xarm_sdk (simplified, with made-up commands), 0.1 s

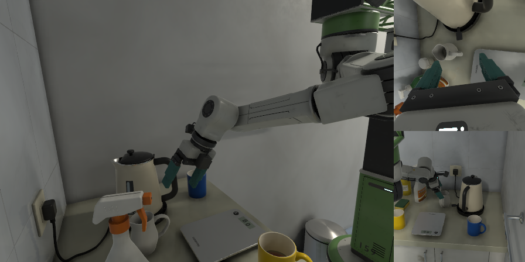R 855 -103 180, 40 -28 -87, -91 -25 -34, 86. Camera 1043 423 444, -41 -89 -21, -90 43 -4
arm.set_servo_cartesian([854.7, -102.8, 179.7, -158.7, -20.6, -82.3])
arm.set_gripper_position(780)

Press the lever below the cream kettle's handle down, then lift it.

arm.set_servo_cartesian([855.1, -103.2, 179.7, -158.7, -20.6, -82.3])
arm.set_gripper_position(846)
